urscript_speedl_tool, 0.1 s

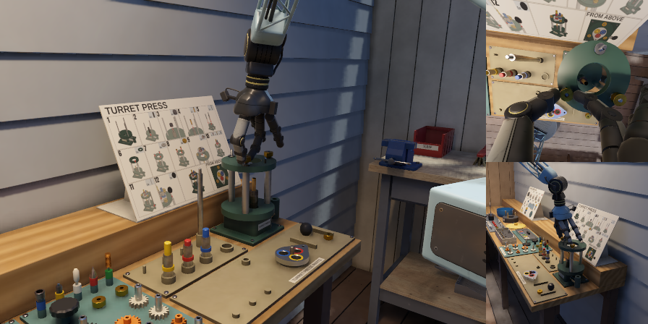R 15 246 1104, -12 99 8, 55 -1 84, 22, tips 0 -24 177, 30 126 155, 0 21 178, -30 126 155. Camera 488, 0 24 97, 100 -2 0

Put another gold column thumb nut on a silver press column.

speedl(in_tool([-0.003, -0.006, 0.000, -0.16, -0.03, 1.54]), a=5)
rq_move(243)
set_thumb([0.000, 0.000, 0.000])
set_index([0.000, 0.000, 0.000])
set_middle([0.000, 0.000, 0.000])
set_ring([0.000, 0.000, 0.000])
